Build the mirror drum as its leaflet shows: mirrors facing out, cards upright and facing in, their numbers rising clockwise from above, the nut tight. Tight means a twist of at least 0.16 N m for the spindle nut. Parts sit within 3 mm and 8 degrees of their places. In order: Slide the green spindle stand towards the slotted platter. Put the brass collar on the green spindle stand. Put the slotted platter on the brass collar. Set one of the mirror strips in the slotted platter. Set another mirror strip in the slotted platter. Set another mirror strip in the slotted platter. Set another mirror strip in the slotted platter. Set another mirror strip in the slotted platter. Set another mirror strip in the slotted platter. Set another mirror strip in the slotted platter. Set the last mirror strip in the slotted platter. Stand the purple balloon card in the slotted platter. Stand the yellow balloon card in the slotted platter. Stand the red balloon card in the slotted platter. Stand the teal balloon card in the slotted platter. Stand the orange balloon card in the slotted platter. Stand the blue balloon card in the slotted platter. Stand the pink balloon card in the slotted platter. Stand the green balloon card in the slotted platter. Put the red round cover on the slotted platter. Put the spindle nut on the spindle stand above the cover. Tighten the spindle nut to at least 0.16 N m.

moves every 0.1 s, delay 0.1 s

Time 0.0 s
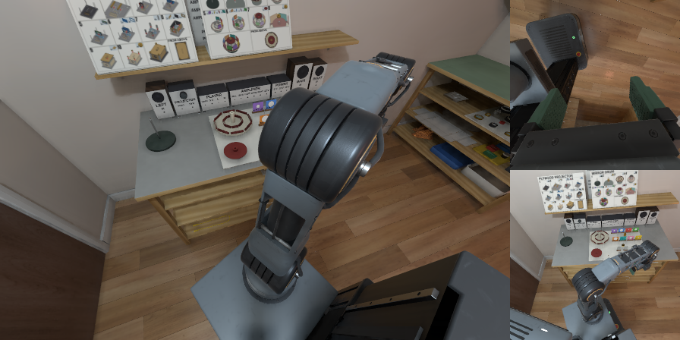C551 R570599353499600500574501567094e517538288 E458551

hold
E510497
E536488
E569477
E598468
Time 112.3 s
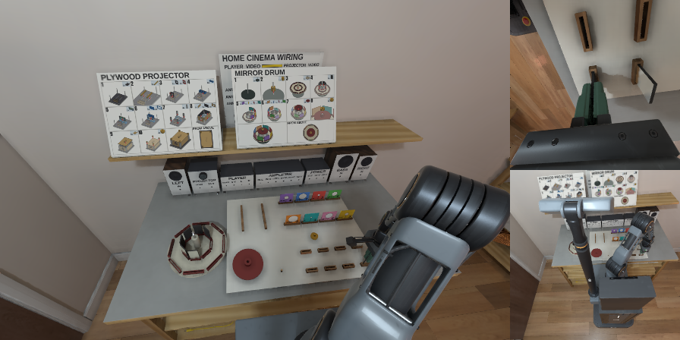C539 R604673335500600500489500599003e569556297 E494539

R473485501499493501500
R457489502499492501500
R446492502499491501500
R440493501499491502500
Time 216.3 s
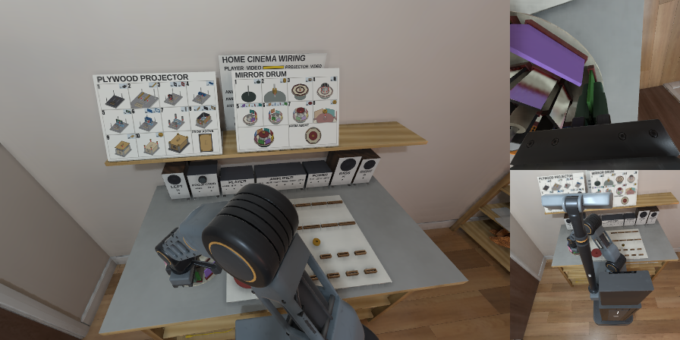C539 R449668316500600500506500400002e500556286 E494539

R500500500500500499514
R500500500500500499513
hold
hold
hold
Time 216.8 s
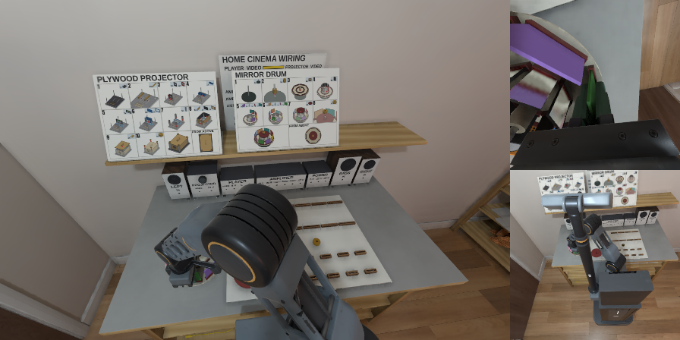C539 R449668316500600500506500400012e500556286 E494539

hold
R500495500
R500487500
R500476500
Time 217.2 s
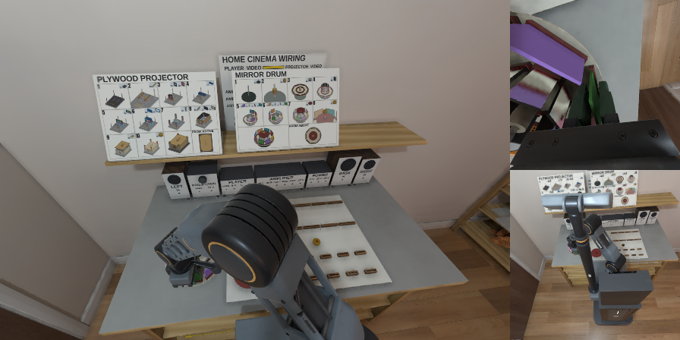C539 R449667316501600500506500400015e500556286 E494539

R500467500500498500500
R504463501500493500500
R510465502500486500500
R517473503500479500535
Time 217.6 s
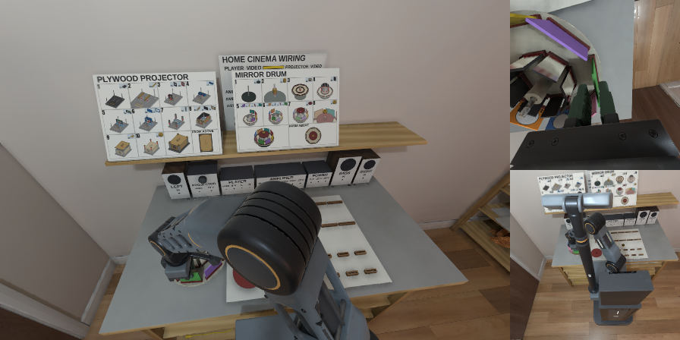C539 R450655316500600500510500401015e507551282 E494539

R522484505500474500500
R526494506500471500500
R528501506500471499500
R529506506500471499500
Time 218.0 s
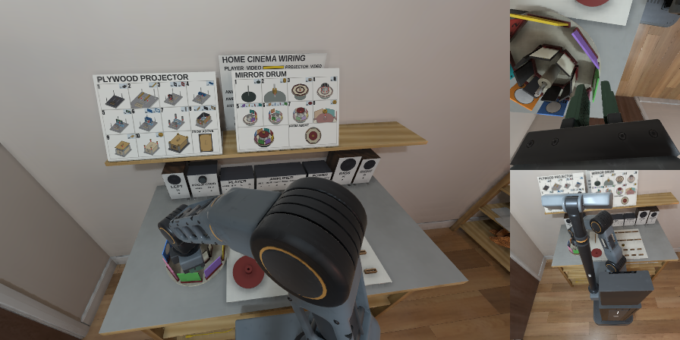C539 R460647318500600500550500413029e517546279 E494539

R529509507500471500500
R530510507500470500500
R530510506500471499500
R529512506501471499500
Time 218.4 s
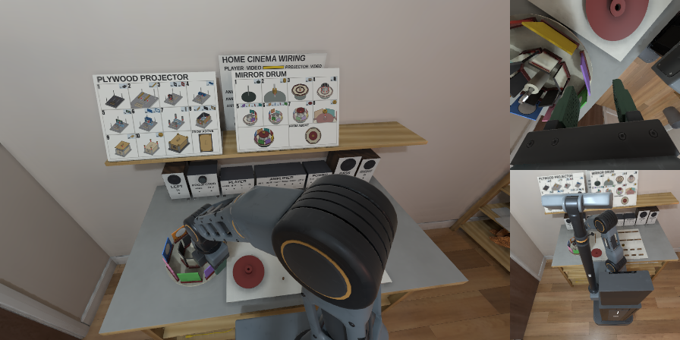C539 R473651321500600500582500443050e522545279 E494539

R529514506500471500500
R530518506500470500500
R530523507500470499500
R526528506500474499500
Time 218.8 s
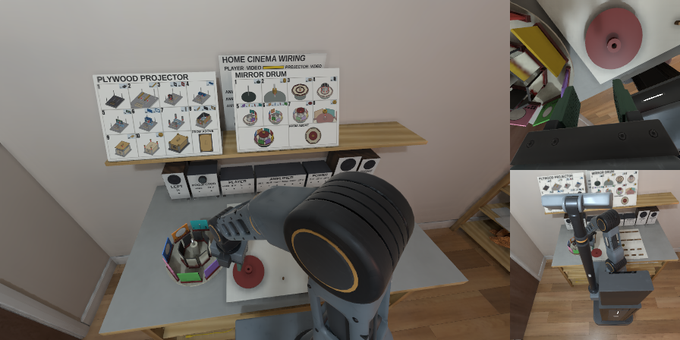C539 R486657323499600500599500483050e524545281 E494539

R520534504500480500500
R513533503501487500500
R507526501501493499500
R503515500
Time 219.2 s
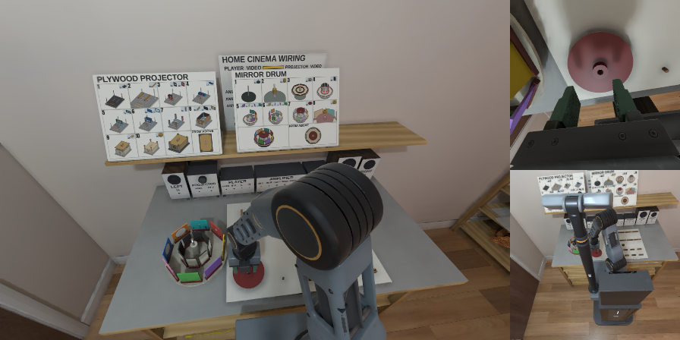C539 R493670325500600500600500508050e520548288 E494539

R501506500500499500500
hold
hold
hold
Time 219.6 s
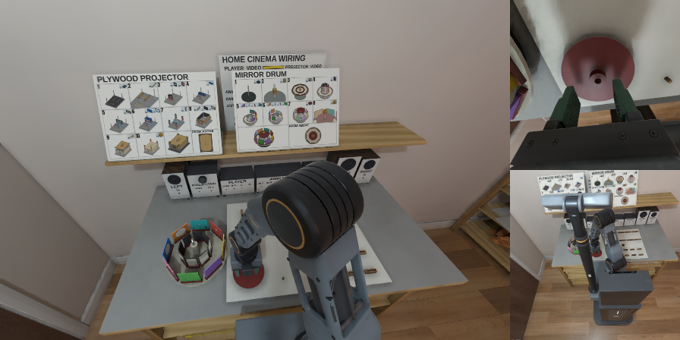C539 R494674325500600500599500511050e518550292 E494539

R502505504500500500490
R504512508
R503516507
R501515503
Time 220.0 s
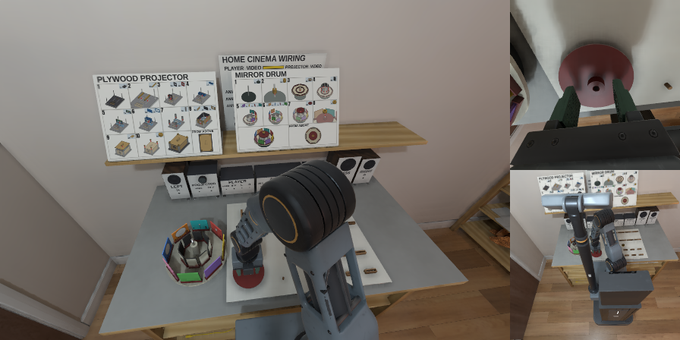C539 R495677327500600500599500511050e517551294 E494539

R500509500
R500504500
hold
R500500500500500500460
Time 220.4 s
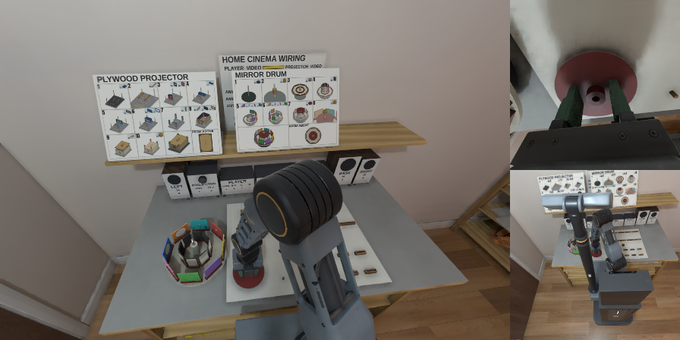C539 R495681328500600500599500511040e515554298 E494539

hold
hold
hold
hold
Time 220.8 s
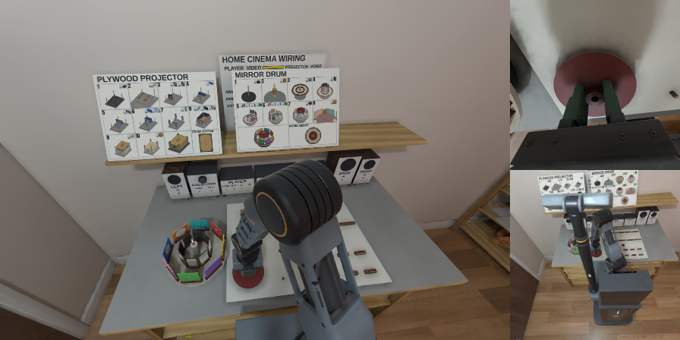C539 R495681328500600500599500511025e515554298 E494539

hold
R500491500
R500481500
R499468500
R496457501
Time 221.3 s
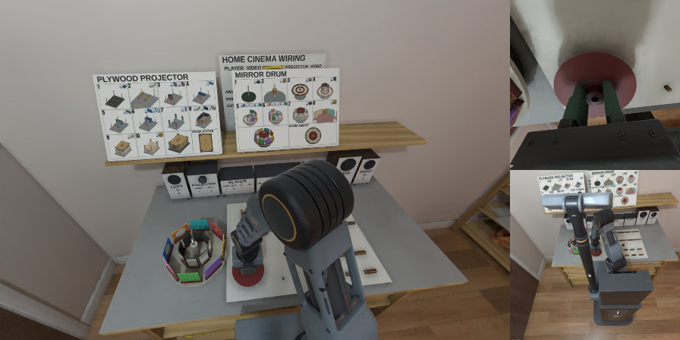C539 R495673328500600500599500511025e519550292 E494539

R489449503
R480446505
R469450508
R460457510
